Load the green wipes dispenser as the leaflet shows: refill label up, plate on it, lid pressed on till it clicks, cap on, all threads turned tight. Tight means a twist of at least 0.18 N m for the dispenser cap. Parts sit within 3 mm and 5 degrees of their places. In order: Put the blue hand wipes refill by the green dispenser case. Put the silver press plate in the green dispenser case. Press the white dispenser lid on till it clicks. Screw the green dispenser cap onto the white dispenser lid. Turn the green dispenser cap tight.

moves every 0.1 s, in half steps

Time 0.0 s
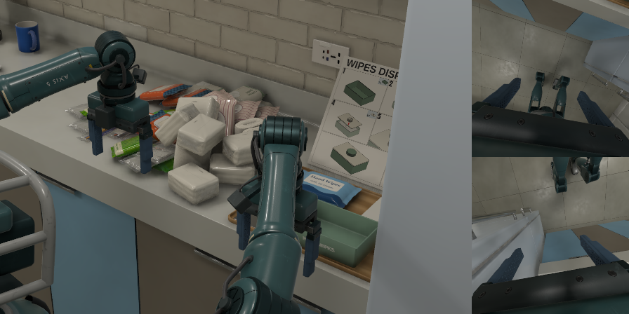C528 R520675491499600501417499555110e510645421 L449666555500600500583500445110e384636526

hold
B503501502
B510502507
B520504515
B530506522
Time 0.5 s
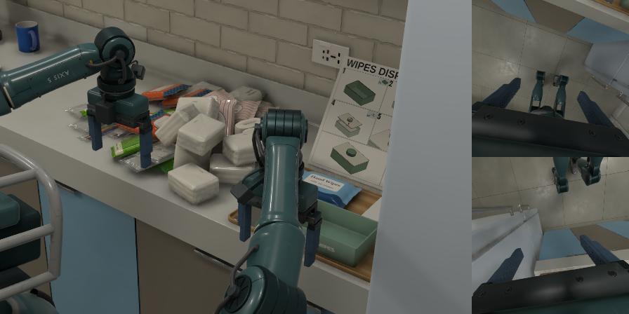C528 R521674499499600501415499553110e512645427 L448666561500600500585500447110e384636529

B539508529
B547511534
B554513539
B559514543
B562514546
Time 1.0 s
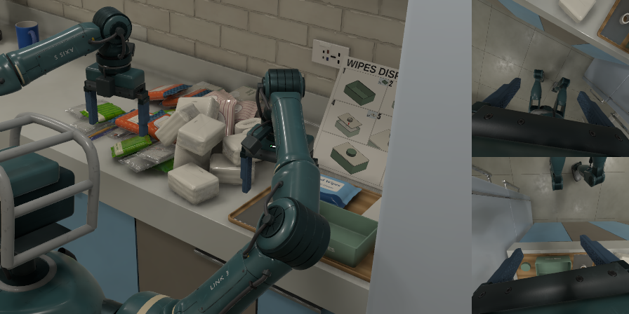C528 R522675543499600500408499540110e524645467 L441666594500600500592500460110e383636551

B565515548
B565516549
B564516548
B562515546
B558513542
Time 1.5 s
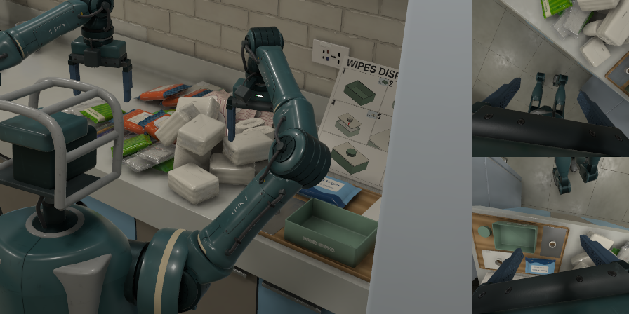C528 R514675597499600500403499523110e530645523 L426667633500600500597500478110e376636580

B552512538
B546511534
B538509529
B529506522
B520504515
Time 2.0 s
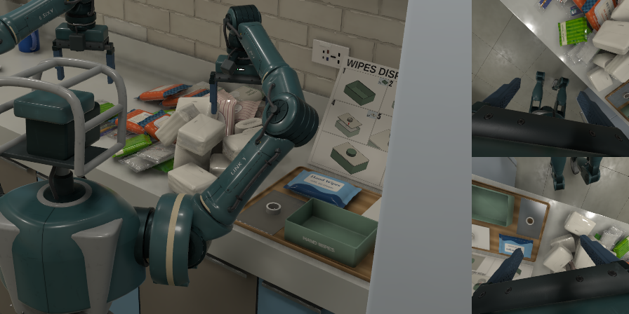C528 R505675629499600500401499512110e528645560 L413667654500600500599500488110e369636598

B510502507
hold
hold
hold
hold
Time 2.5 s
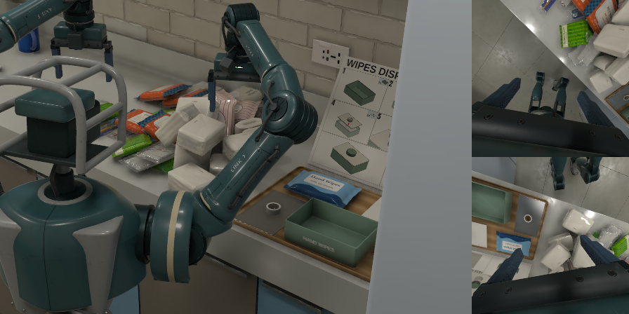C528 R504675630499600500401499511110e528645564 L412666655500600500599500489110e368636600

hold
hold
R512506503500514500500
R527514505500530500500
R551524511500556500500
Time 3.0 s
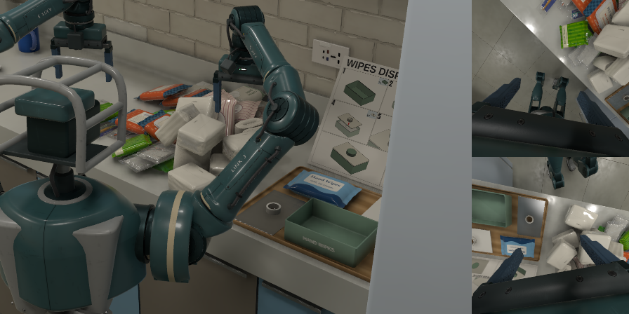C528 R508677631499600500404499527110e528645563 L412666655500600500599500489110e368636600

R572534515500578500500
R586542517500594500500
R595546521500602500500
R595546521500604498500
R594546519500604498500
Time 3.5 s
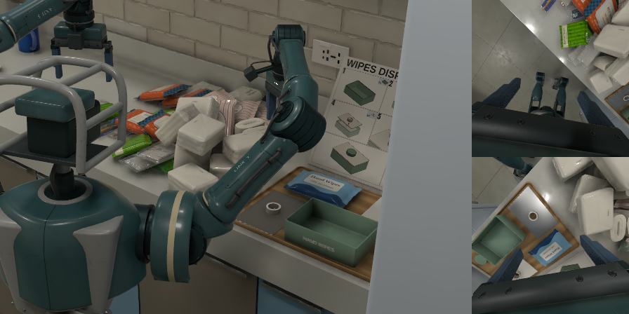C528 R533689637499600499464500593110e532648563 L412666655500600500599500489110e368636600

R594548519502604498500
R593552521502602498500e514520521
R582562520500592500500e522530522
R572576517500580500500e522532520
R549582509500554498500
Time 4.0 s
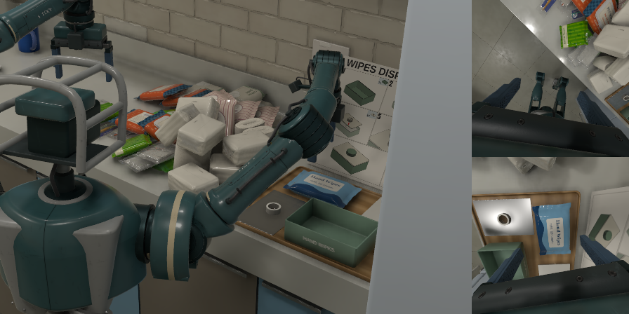C528 R555706641499600499547501588110e536654568 L412666655500600500599500489110e368636600

R527582505502530498500
R510562503502512498500
R504538502
R500518500500500500500
hold
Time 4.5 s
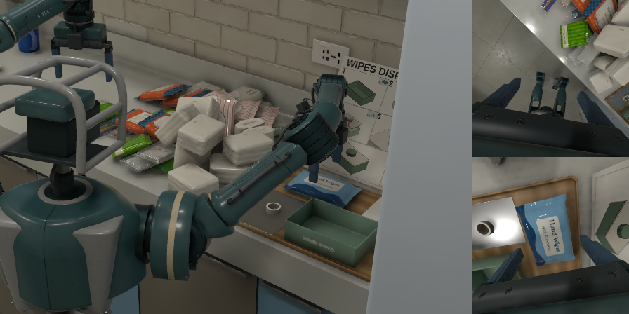C528 R557719642500600500555500584110e539658569 L412666655500600500599500489110e368636600

hold
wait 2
R498508500
R498518498
R498532498
R498540498
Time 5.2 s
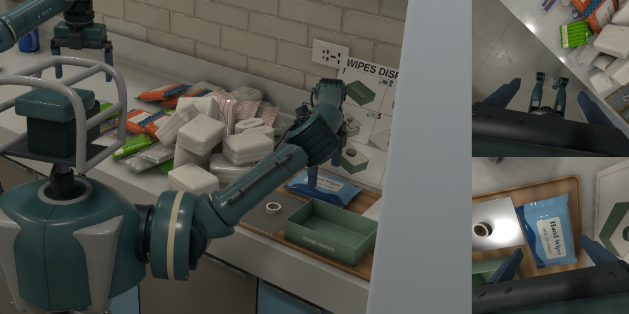C528 R557722641500600500555500584110e540659568 L412666655500600500599500489110e368636600

R500542498
R502536500
R500526500
R500520500
hold
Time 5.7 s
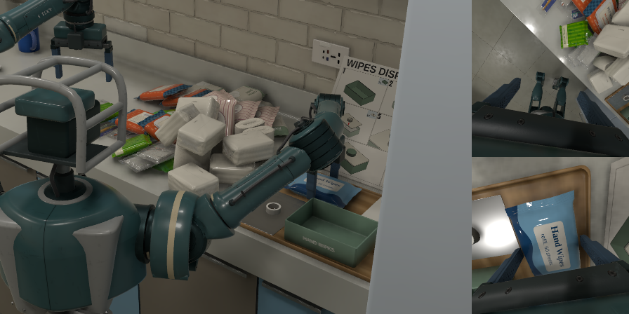C528 R557731641500600500555500584110e542662569 L412666655500600500599500489110e368636600

R500504500
hold
hold
R500500500500500500460
R500502500500500500460
R500502500500500500460
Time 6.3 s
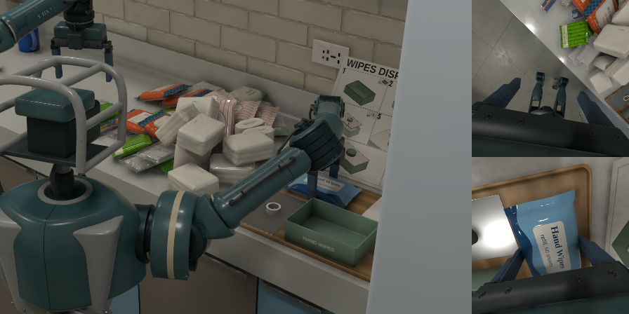C528 R557732641500600500555500584098e542662569 L412666655500600500599500489110e368636600

R500504500500500500490
R500504500500500500490
R500504500500500500490
R500504500500500500490
R500506500500500500490
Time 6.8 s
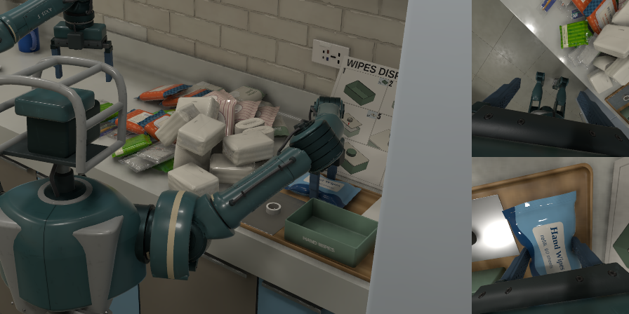C528 R557732641500600500555500584078e542662569 L412666655500600500599500489110e368636600

R500506500500500500490
R500506500500500500490
R500506500500500500490
R500504500500500500490
R502502502500500500490
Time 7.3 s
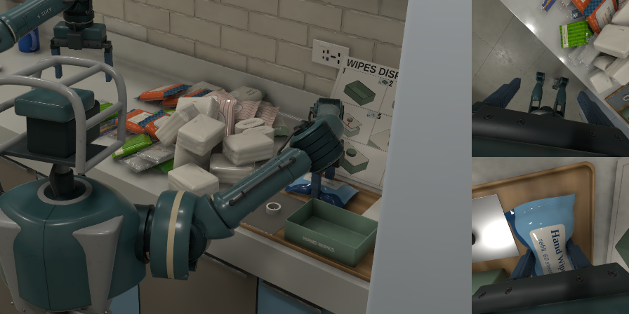C528 R557733641500600500555500584055e542663569 L412666655500600500599500489110e368636600

R502502502500500500490
R500502502500500500490
R500502500500500500490
R500498500502500500490
R500498500502500500490
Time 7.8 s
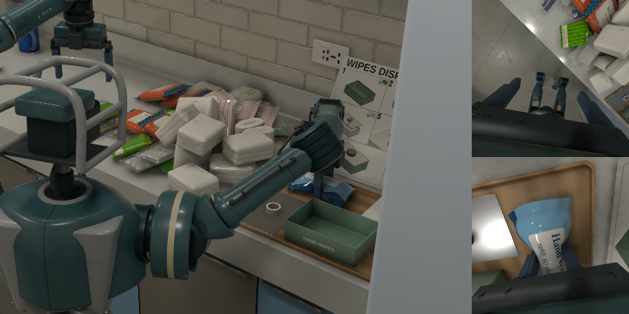C528 R557734641500600500555500584038e542663569 L412666655500600500599500489110e368636600

hold
hold
hold
hold
hold
R500486500
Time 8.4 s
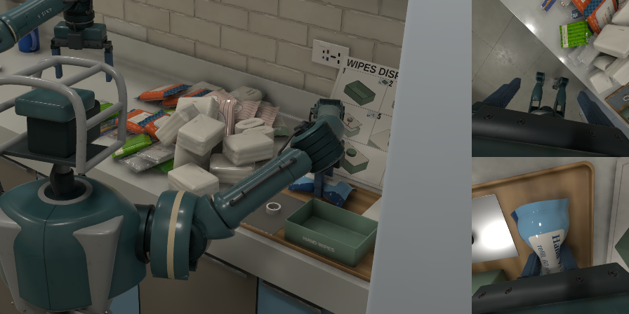C528 R557733641500600500555500584031e542663569 L412666655500600500599500489110e368636600

R500470500
R499446494500510500500
R499428486500526500500
R501420474500554500500
R502428462500578500500
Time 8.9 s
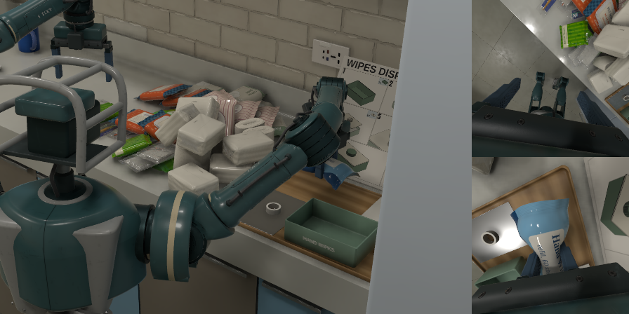C528 R557717637500600501577500564031e539657565 L412666655500600500599500489110e368636600

R503446453500592500500
R503464449500598500500e494482456
R503476449500600500500e499492454
R505484451500602500500e501496454
R503490451500602502500e498494456
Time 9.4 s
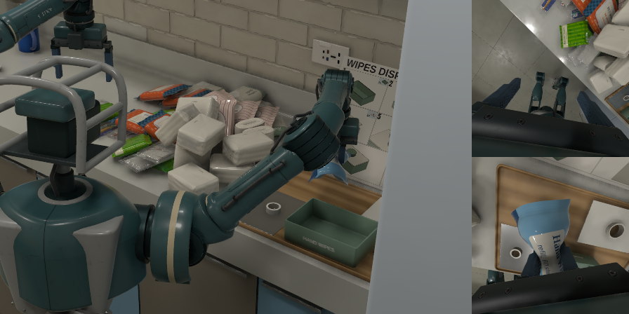C528 R558709624500600501597500476031e537652552 L412666655500600500599500489110e368636600

R503496451500602502500e499498454
R503498451500600500500e496496456
R503500451500600500500e496500456
R503498449500602500500e499508454
R503500449498602500500e496504456
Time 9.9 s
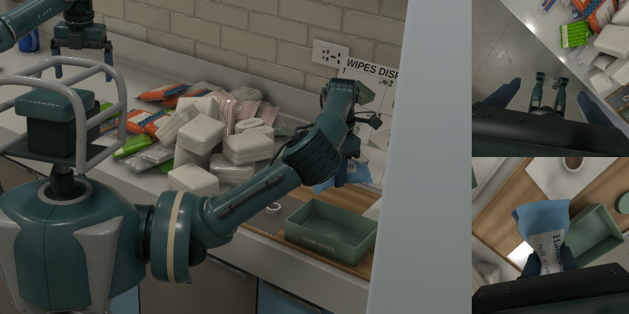C528 R559708610500600501536501407031e537653539 L412666655500600500599500489110e368636600

R503502451500602500500e494502456
R503502451500600500500e496508456
R503504453500596502500e502518456
R502508458500588502500e496510462
R501514470500562500500e492500477
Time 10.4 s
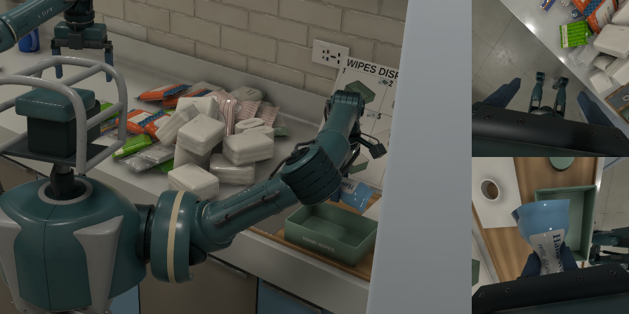C528 R559710598500600501452501413031e536655527 L412666655500600500599500489110e368636600

R500516484498534500500e499504488
R501510494498514500500e504508496
hold
hold
hold
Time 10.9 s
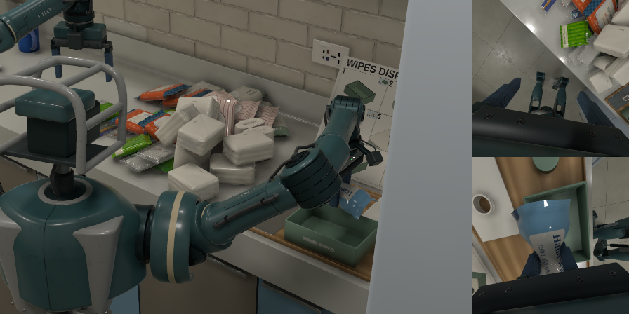C528 R559712597500600500443500418031e536656525 L412666655500600500599500489110e368636600

hold
R500500500
hold
R498502498
R495506490
R492512479
R491526467500502500500
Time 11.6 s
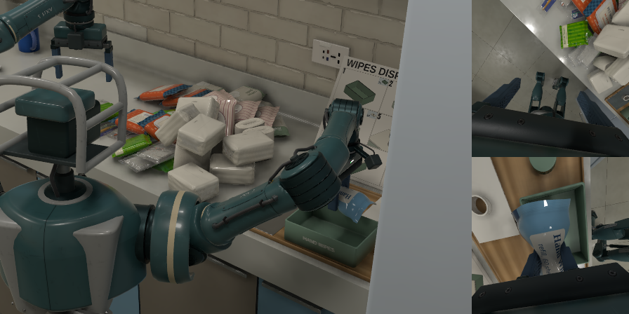C528 R558714595500600500443500418031e535656523 L412666655500600500599500489110e368636600

R489540467e504528461
R494550481e517538474
R500550496
R500538500
R498524500
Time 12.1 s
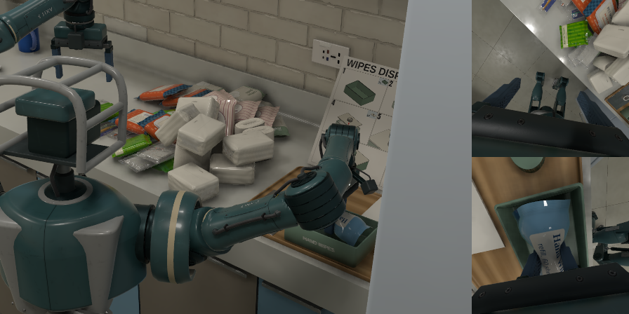C528 R557726590500600500443500418031e537662518 L412666655500600500599500489110e368636600

hold
R500502500
hold
hold
hold
R500498500500500500540
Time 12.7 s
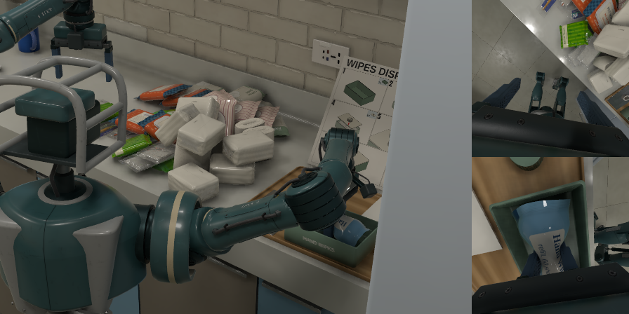C528 R557727590500600500443500418031e537662518 L412666655500600500599500489110e368636600

R500498500500500500540
R500500500500500500540
R500500500500500500530
hold
hold
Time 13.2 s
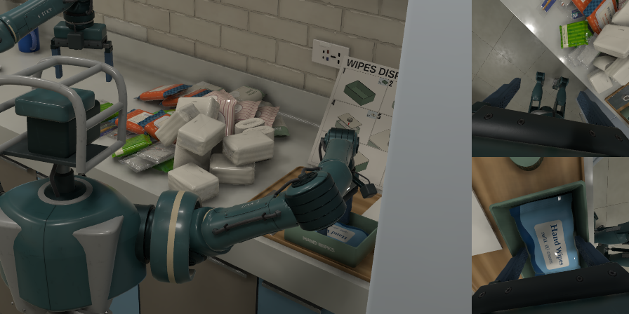C528 R557727590500600500443500418092e537662518 L412666655500600500599500489110e368636600

R500498500
R500492500
R500482500
R500464500
R498448500
